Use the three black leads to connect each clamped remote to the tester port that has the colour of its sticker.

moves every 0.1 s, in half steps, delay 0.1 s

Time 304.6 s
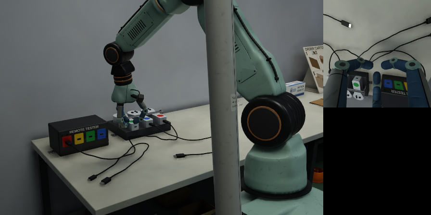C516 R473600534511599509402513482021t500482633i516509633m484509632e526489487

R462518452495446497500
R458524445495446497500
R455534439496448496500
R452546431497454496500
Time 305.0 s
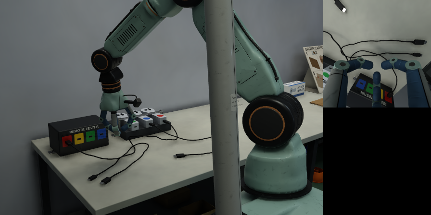C516 R465604523510599510419514443021t500482633i516509633m484509632e521490484

R450556426498460499500
R456560426499468502500
R464558437499476502500
R475546452500484500500
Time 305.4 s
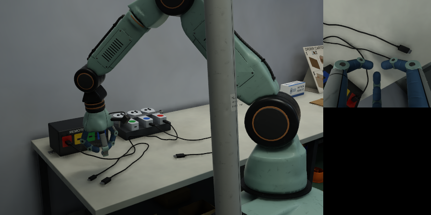C516 R454615507509599512441515421021t500482633i516509633m484509632e511496480

R483532467500492500500
R490516484
R498506495
hold
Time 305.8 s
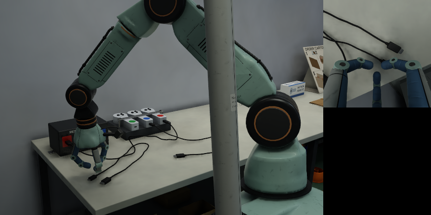C516 R450623499508599513447515416021t500482633i516509633m484509632e506500478

hold
hold
R502502501
R505504503
R508506502
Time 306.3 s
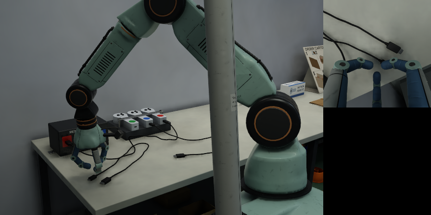C516 R450623499507599513447515416021t500482633i516509633m484509632e506500478

R506506501
R504508500
R504510502497500501500
R504510502
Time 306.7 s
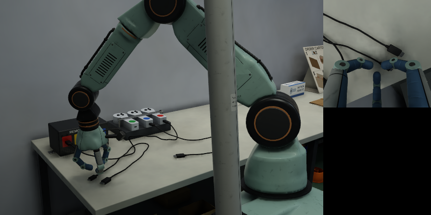C516 R452625499507599512447515416021t500482633i516509633m484509632e506500479

R504508502
R502508501
R500510500
R500510500
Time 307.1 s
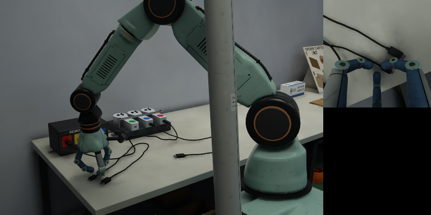C516 R452627499507599511447513416021t500482633i516509633m484509632e505500479

R500508500
R502506501
R502504501
R500504500
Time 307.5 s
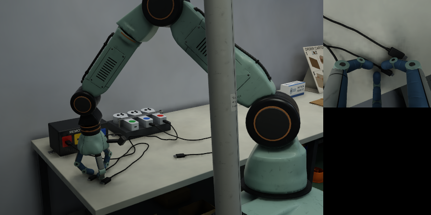C516 R452629499507599511447513416021t500482633i516509633m484509632e504501480

R500504500
R500504500
R500504500
R500504500
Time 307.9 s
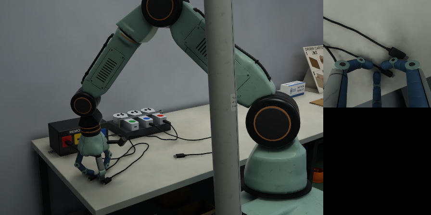C516 R452629499507599511447513416021t500482633i516509632m484509632e504502480

hold
R500504500
hold
R500500500
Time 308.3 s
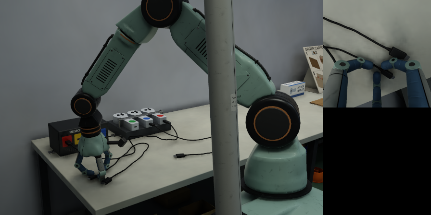C516 R452630499507599511447513416021t500482632i516509632m484509632e504502480

hold
hold
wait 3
Rt500504500i496498500m504498500
hold
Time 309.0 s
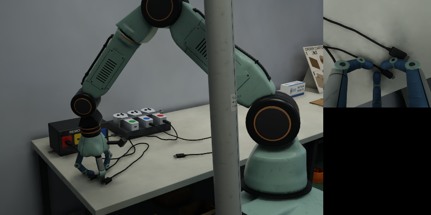C516 R452630499507599511447513416021t500482632i516509632m484509632e504502480

Rt500504500i496497500m504498500
Rt500504500i496497500m504498500
Rt500504500i496497500m504498500
Rt500504500i496498500m504498500
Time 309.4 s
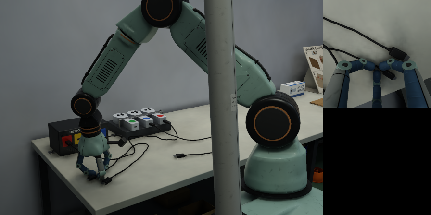C516 R452630499507599511447513416009t500487632i511506633m489506632e504502480

Rt500504500i495498500m504498500
Rt500504501i495498500m504498500
Rt500499500i495497499m504498500
Rt500499500i495496499m505498500
